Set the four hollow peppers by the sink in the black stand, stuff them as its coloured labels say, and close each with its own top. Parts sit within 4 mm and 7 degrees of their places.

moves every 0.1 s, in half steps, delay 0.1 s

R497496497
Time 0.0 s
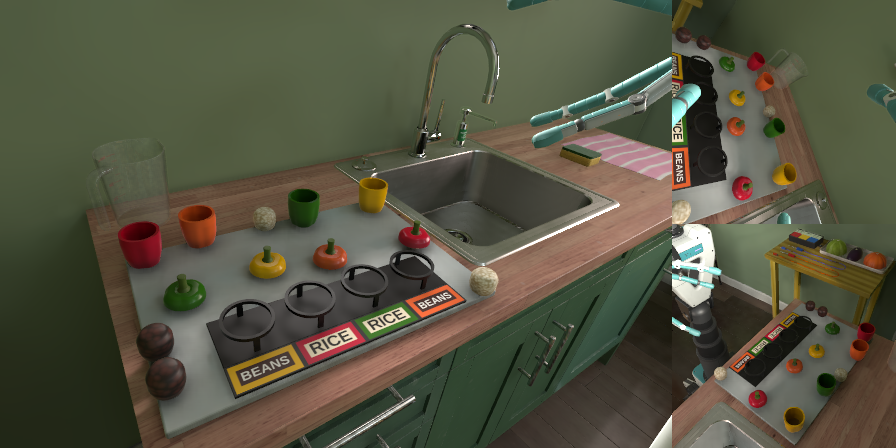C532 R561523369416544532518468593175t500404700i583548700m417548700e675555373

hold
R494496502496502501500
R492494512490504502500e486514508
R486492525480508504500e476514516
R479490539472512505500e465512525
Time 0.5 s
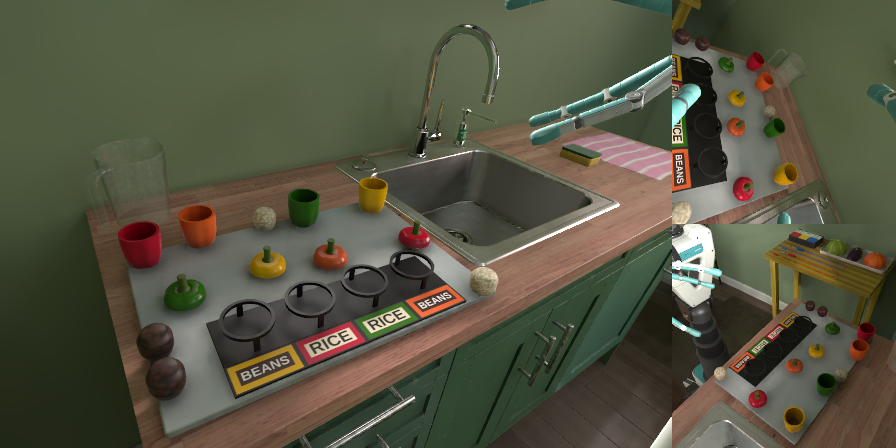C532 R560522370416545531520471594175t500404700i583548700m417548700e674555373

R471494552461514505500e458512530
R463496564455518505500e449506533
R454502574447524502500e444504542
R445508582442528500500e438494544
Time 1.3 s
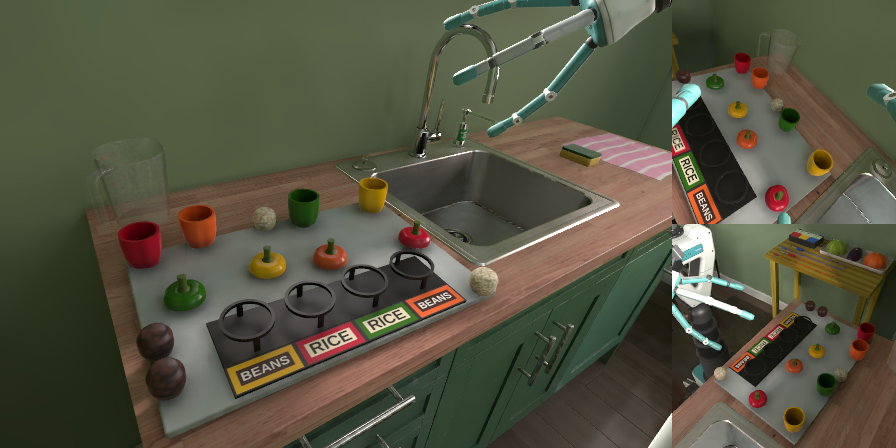C532 R547526392423559523543521588175t500404700i583548700m417548700e657553386

R417554589445552477500e428448540
R425558586453556474500e428442535
R433562585460558471500e428436531
R444560581466560468500e435432526
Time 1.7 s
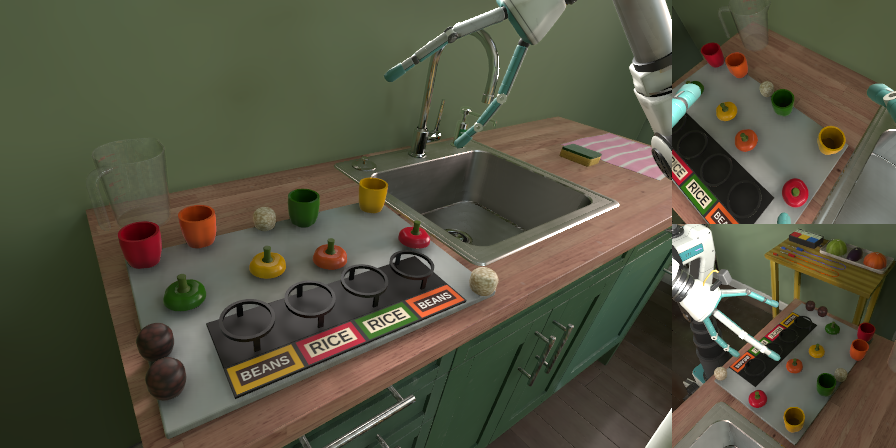C532 R536535406438575522567537564175t500404700i583548700m417548700e644545393

R458556577475560469500e437430521
R469548573482560471500e446432515
R481540566489556472500e452436510
R491532558492550475500e462444507
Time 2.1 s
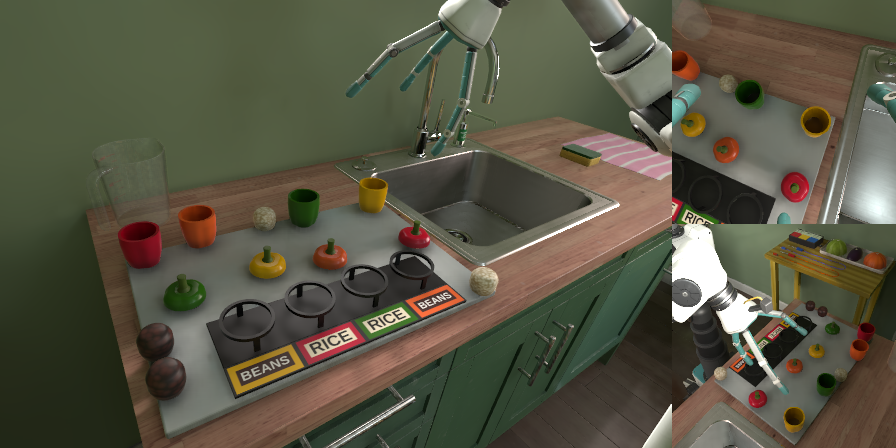C532 R530545419459587526589531534175t500404700i583548700m417548700e633534397

R499524550496544480500e469452504
R503516540500534485500e475460501
R503508529502526488500e483472500
hold
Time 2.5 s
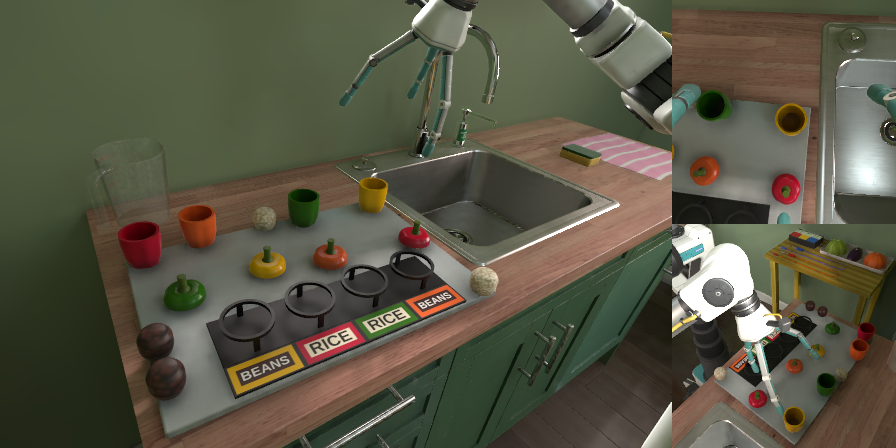C532 R531550427475592531597522512175t500404700i583548700m417548700e627526398

hold
R500498500
hold
hold
hold
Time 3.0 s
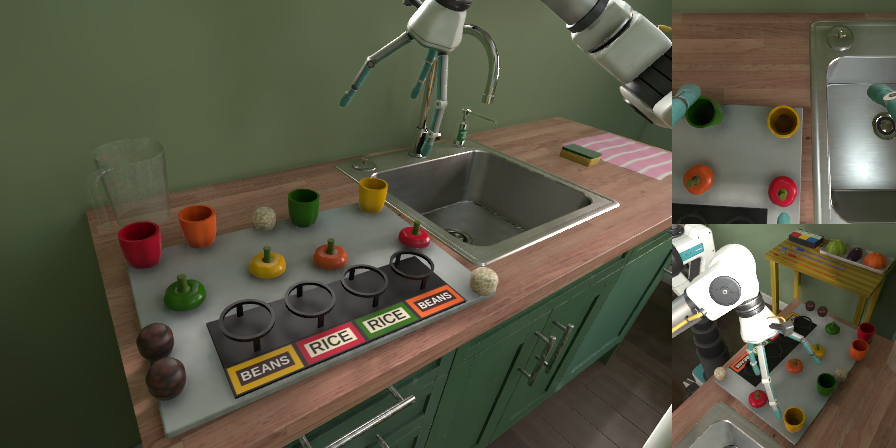C532 R532550429479592533598520508175t500404700i583548700m417548700e625524398

hold
hold
hold
R500496494
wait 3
R499496496
hold
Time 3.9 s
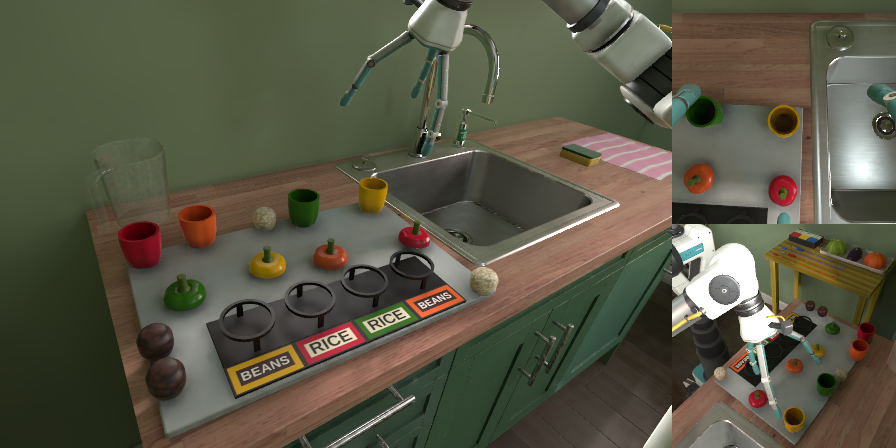C532 R532550429479592533598520508175t500404700i583548700m417548700e625524398

hold
R496510500t500505500i496498500m504498500
R491526506t500510500i491495500m509495500
R489544511t500512500i490494500m510494500
R487554516t500511500i491494500m509494500
R485560517t500511500i491495500m509495500
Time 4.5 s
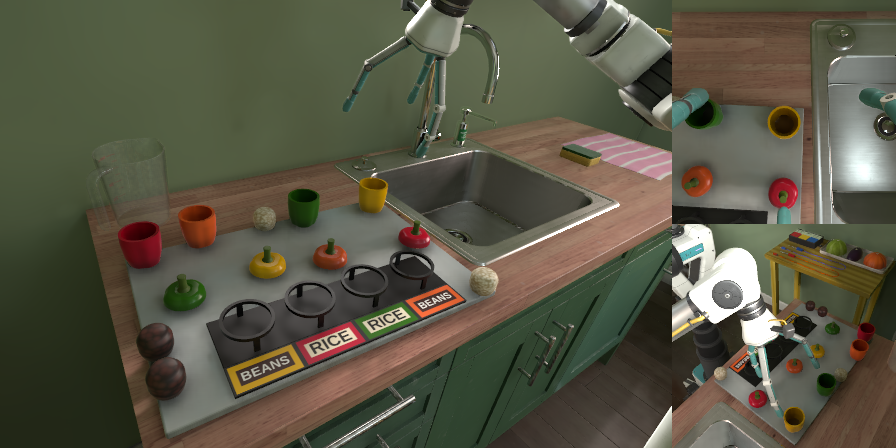C532 R531553430479592533598520508160t500414700i575543700m425543700e625525398

R485564517503500501500t500511500i490495500m510495500
R485566517t500511500i490495500m510495500
R486568514t500511500i490494500m510494500
R489568511t500511500i491494500m509494500
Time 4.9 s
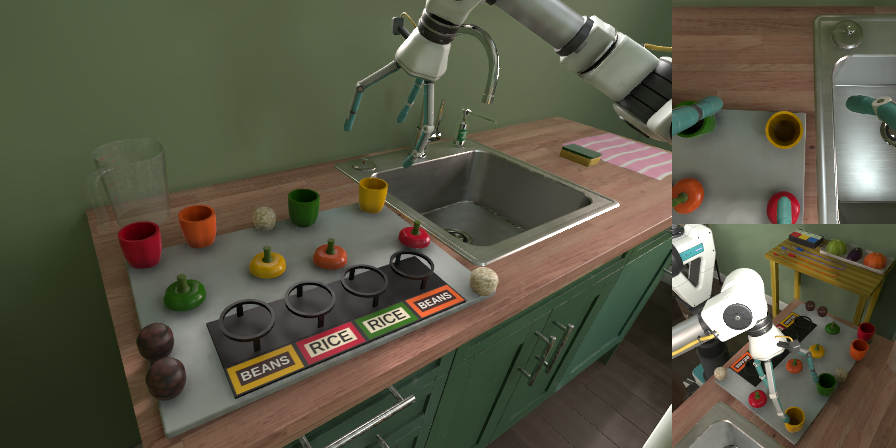C532 R529563433479592533598520508132t500428700i563537700m437537700e625530398

R490566508t500511500i490494500m510494500
R493560505t500511500i490494500m510494500
R496550501t500511500i490494500m510494500
R497532499t500512500i490494500m510494500
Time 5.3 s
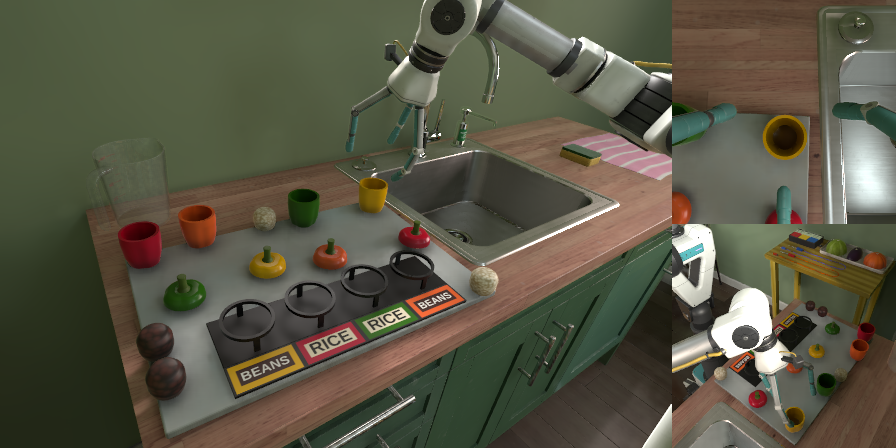C532 R527574435478592534598520508104t500442700i551529700m449529700e626535398

Rt500501500i498499500m502499500
Rt500511498i485492498m515492498
Rt500502500i498499500m502499500
Rt500508499i490495499m510495499
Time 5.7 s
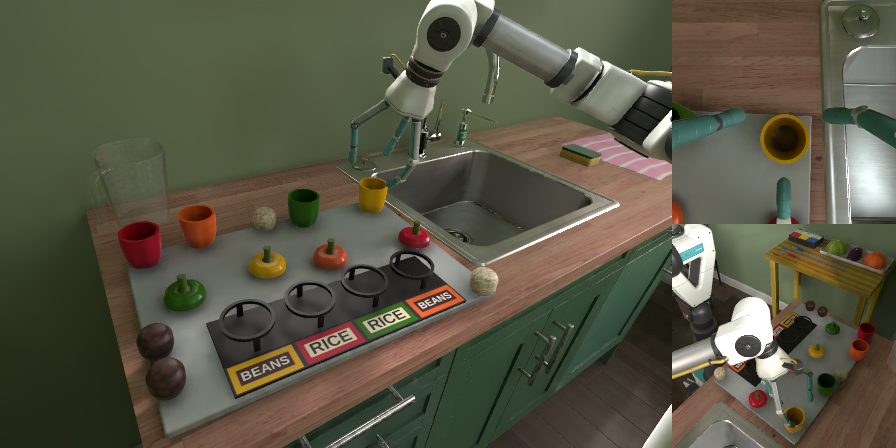C532 R527578435478592534598520508083t500451699i541524700m459524700e627537398

Rt500499501i503502501m497502501
R499498498
R499506498
R499516498
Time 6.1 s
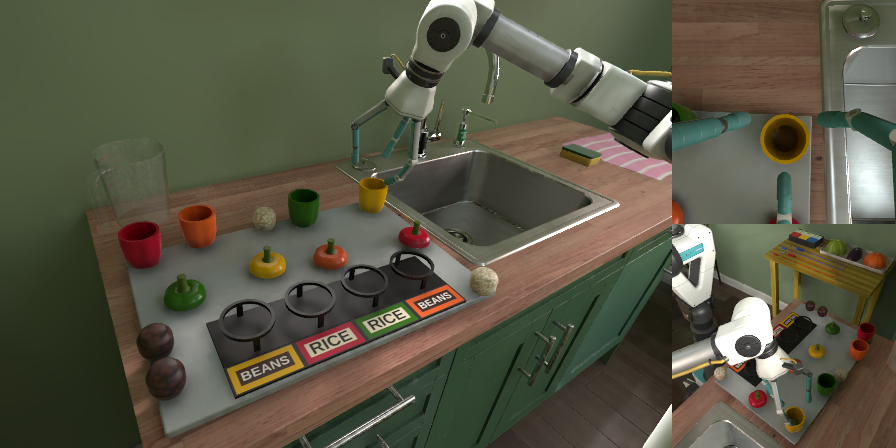C532 R527578435478592534598520508075t500456700i538522700m462522700e627537398

R501534497
R501548497
R501556497
R499556496
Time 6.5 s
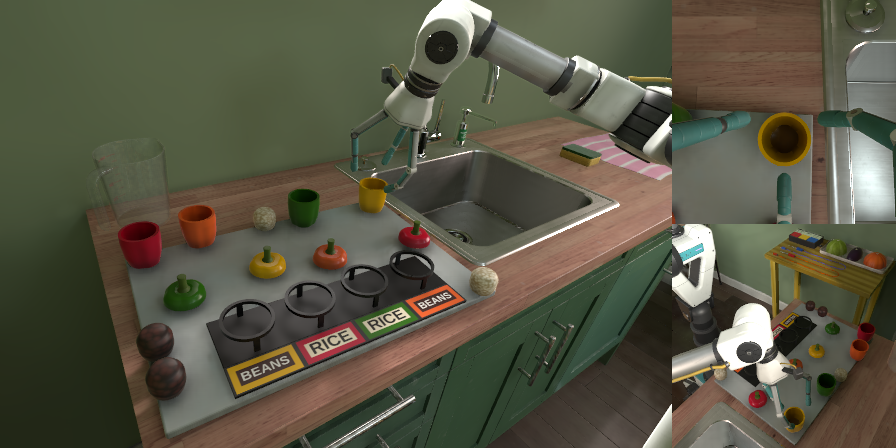C532 R527583435478592534598520508076t500456700i538522700m462522700e627539398

R499544496
R499532496
R501518497502502499500
hold
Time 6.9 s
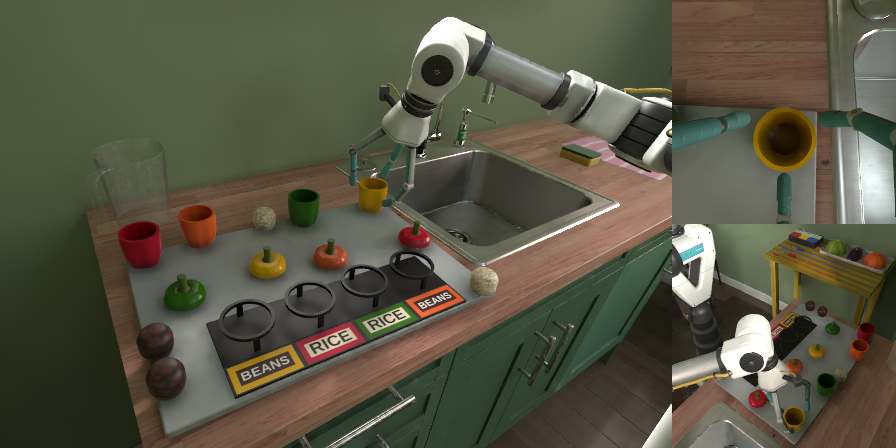C532 R527590435478592534598520508076t500456700i538522700m462522700e628542397

hold
hold
hold
Rt500505500i496497500m504497500
hold
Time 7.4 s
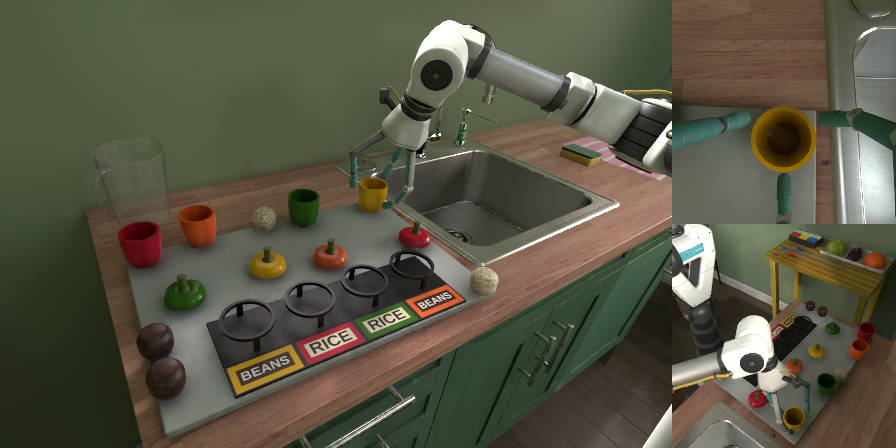C532 R527591435479591534598520507076t500456700i538522700m462522700e629543397

Rt500505500i496497500m504497500
Rt500505500i495497500m505497500
Rt500505500i495497500m505497500
Rt500505500i495497500m505497500
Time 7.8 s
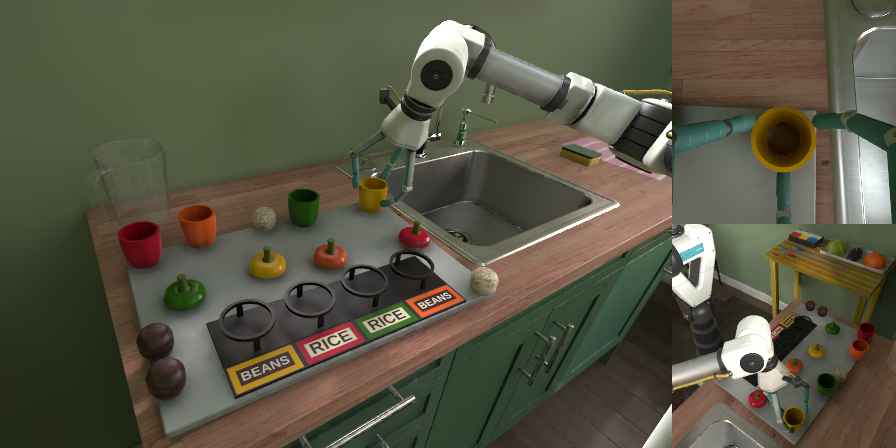C532 R527591435479591534598520507062t500463700i533519700m467519700e629543397

Rt500502499i497499499m503499499
Rt500506499i492495498m508496498
Rt500507498i490494497m510495497
hold
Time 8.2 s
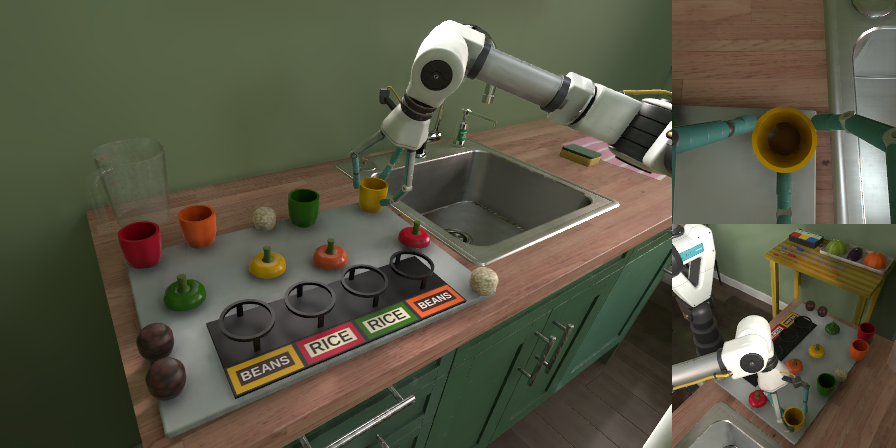C532 R527591435479591534598520507059t500464699i531518700m469518699e629543397

R499488496i491495498m509495498
R498474494
R491454484500498500500
R482432466500496500500
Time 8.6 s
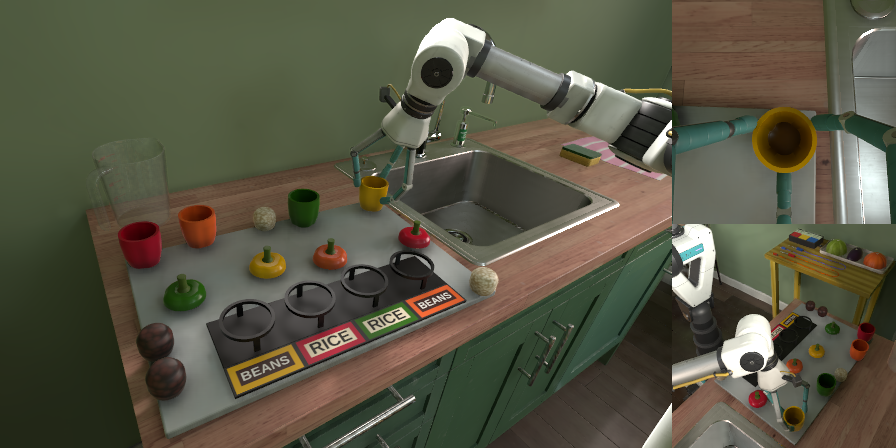C532 R527590435479591534598520507059t500465699i531518699m469518699e628543397

R467424440500494500500
R454430413500490500500
R441446390500486500500
R436464377500480500500
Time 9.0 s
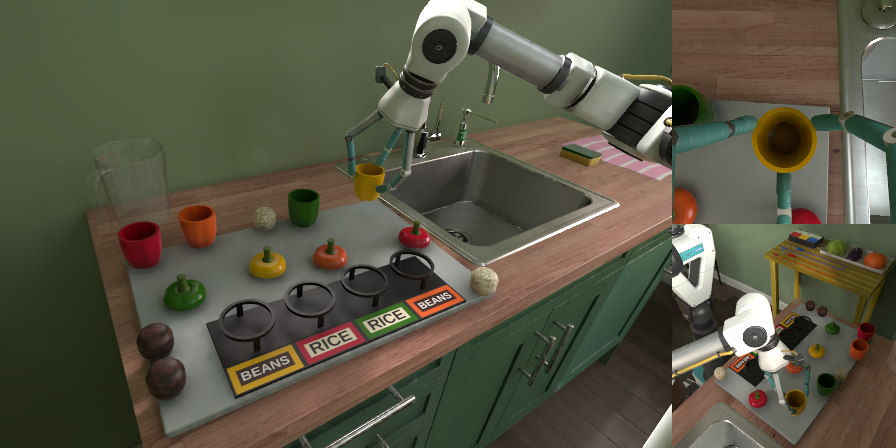C532 R522579426477591533597520511059t500465699i531518699m469518699e625538398

R431476370500478500500
R432484368500476500500
R432488368500476500500
R432490368500476500500
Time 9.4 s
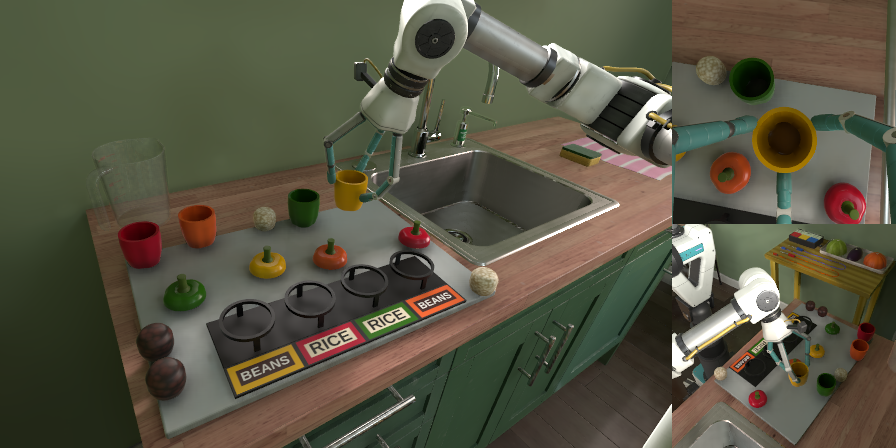C532 R512576407474591531595520522059t500465699i531518699m469518699e615536399

R432490368500476500500
R430490369500476500500
R430490369500476500500
R430490369498476501500
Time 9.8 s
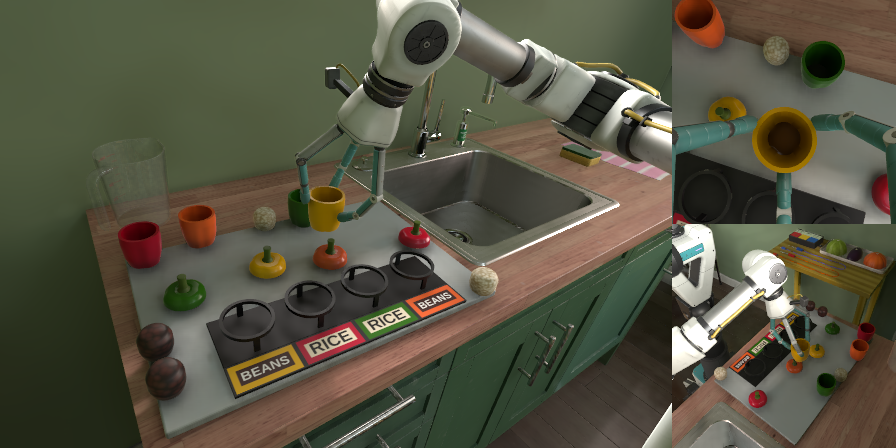C532 R501575387470591528592520534059t500465699i531518699m469518699e603535399

R431490366498476501500
R431490366498476501500
R432494368500476500500
R430500369500478500500
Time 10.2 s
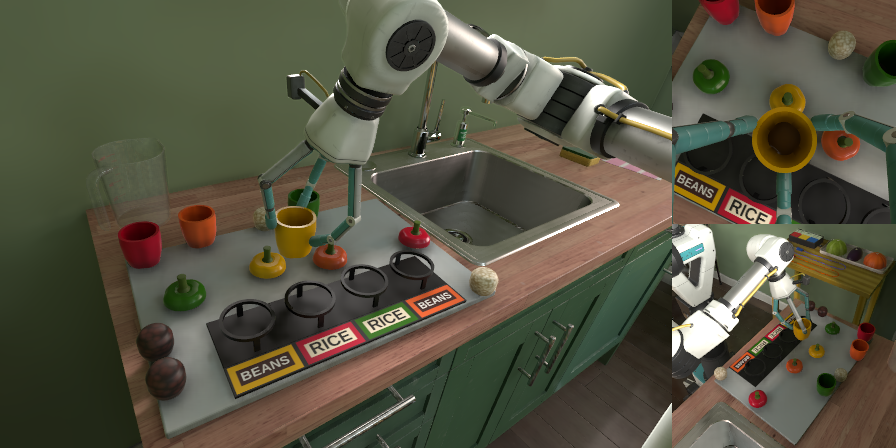C532 R490574367467591523587520545059t500465699i531518699m469518699e587534396

R436512379500480500500
R444528393500484500500
R459540419500488500500
R475544448
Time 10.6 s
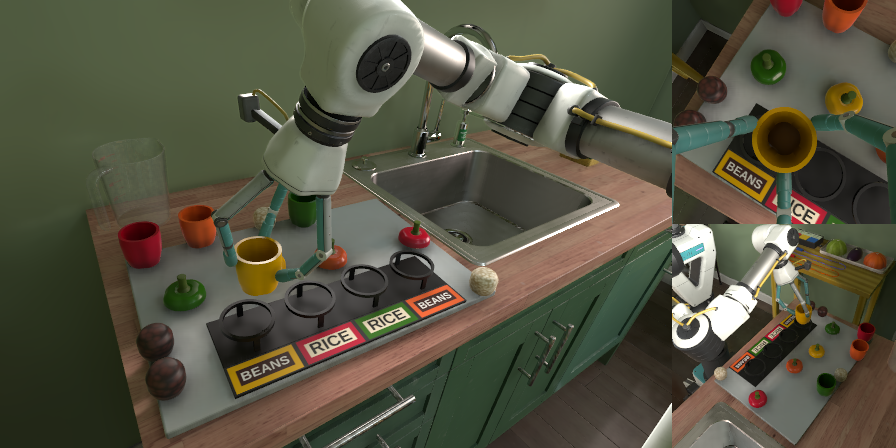C532 R481576349465591520582520554059t500465699i531518699m469518699e572533391

R487536473
hold
hold
R499502496500498500500
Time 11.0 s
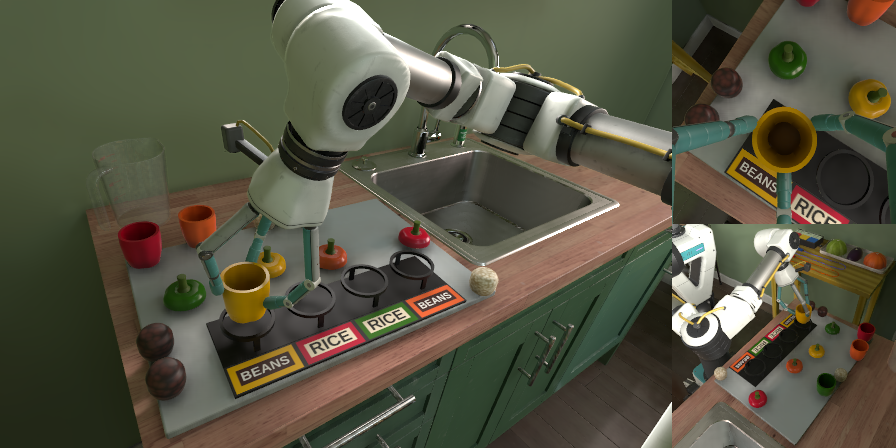C532 R478581344464591519581520556059t500465699i531518699m469518699e568536388

hold
hold
hold
R499504498
R499512498
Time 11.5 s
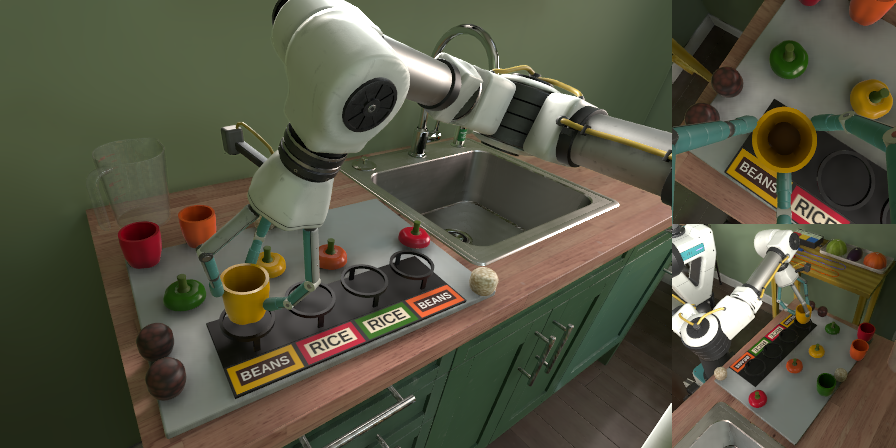C532 R478582344464591518580520556059t500465699i531518699m469518699e568536388

R499526498
R499534498
R499538498
R500534496
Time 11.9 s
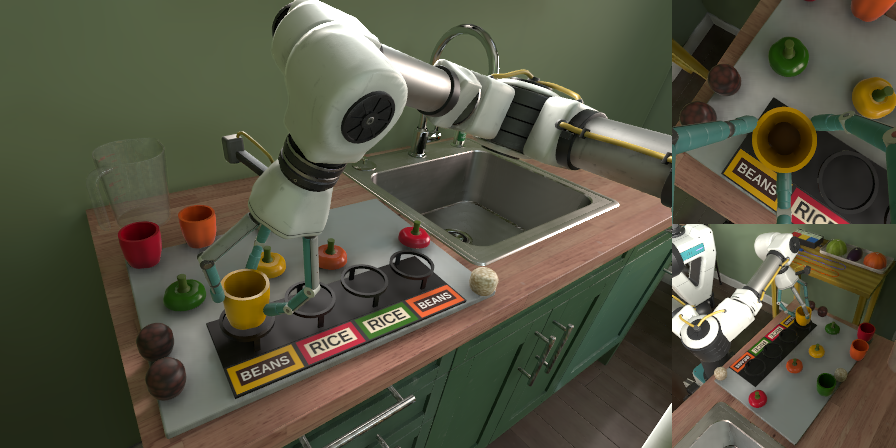C532 R478585344464591519580520556059t500465699i531518699m469518699e568538389

R500528496
R501518497
R499510498i491494498
hold
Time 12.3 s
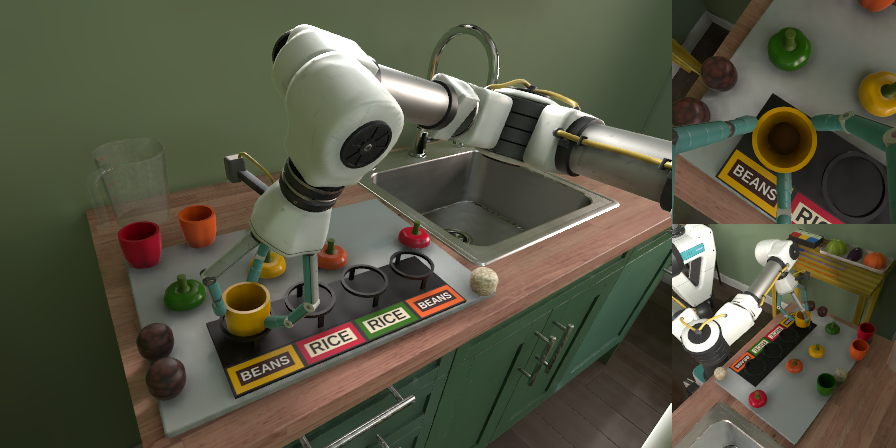C532 R478590344464591519580520556059t500465699i531518699m469518699e569541389

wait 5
R499500496
hold
hold
R499500498t500503499i495497499m504497499
Rt500501500i499500500m499500500
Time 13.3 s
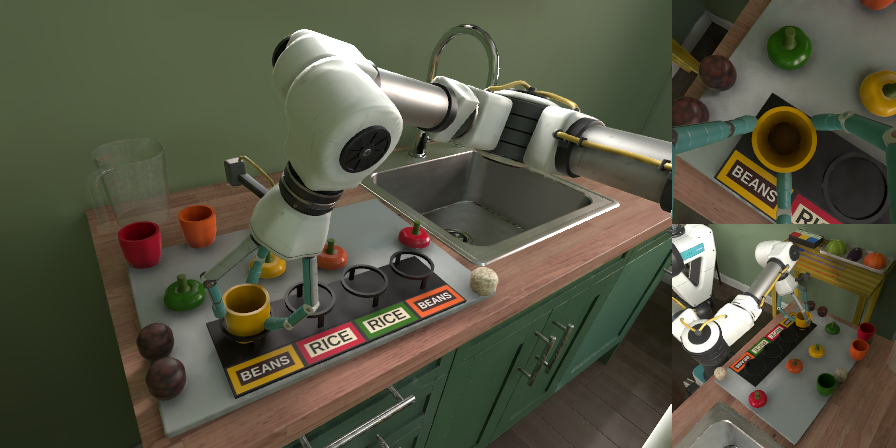C532 R478591344464591519580520556059t500464699i532517699m469518699e569541389

Rt500499500i501501500
Rt500499500i501501500m499501500
Rt500498500i502501500m498501500
Rt500497500i502501500m497502500
Rt500494500i505503500m494504500
Rm493504500
Rm492505501
